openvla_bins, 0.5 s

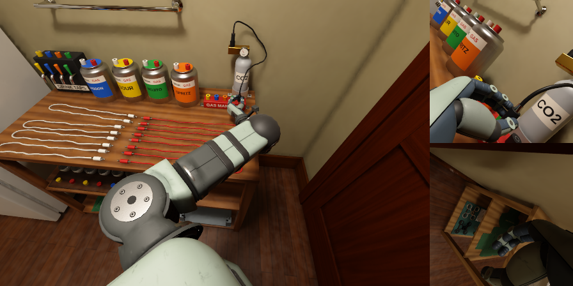R 402 575 61, -75 50 44, 47 86 -19, 26, tips 13 20 104, 20 58 105, 5 59 105, -8 34 56. L 108 -200 800, 37 -74 56, 93 27 -25, 10, tips 13 -28 104, 20 -51 105, 6 -50 105, -8 -37 47. Base. Head 52 50. Camera 582, 0 -64 -77

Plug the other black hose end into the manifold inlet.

128 128 128 128 128 128 82 128 128 128 128 128 128 128 128 128 128 128 128 144 97 157 134 127 128 0 128 128 128 128 128 128 128 128 128 128 128 128 128 128 128 128 128
